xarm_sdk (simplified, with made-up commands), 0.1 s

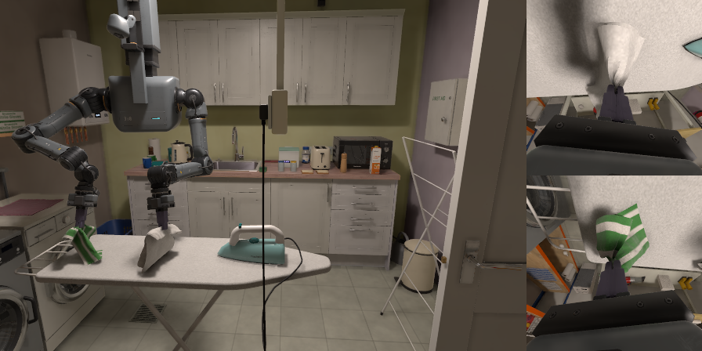R 458 -182 1024, 32 -10 -94, -5 99 -13, 2. L 510 155 1022, 29 8 -95, 29 94 17, 4. Base. Camera 1676 438 1497, -97 10 -23, 10 99 0
right.set_servo_cartesian([457.6, -181.9, 1024.3, -172.4, 18.3, -174.6])
right.set_gripper_position(19)
left.set_servo_cartesian([510.3, 155.4, 1021.8, 170.1, 14.6, 160.3])
left.set_gripper_position(32)
base.move(0.0, 0.0, 0.0)

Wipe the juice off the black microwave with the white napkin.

right.set_servo_cartesian([467.9, -182.4, 1046.0, -166.4, 19.8, -165.7])
right.set_gripper_position(29)
left.set_servo_cartesian([520.4, 161.9, 1048.6, 164.8, 15.6, 153.9])
left.set_gripper_position(33)
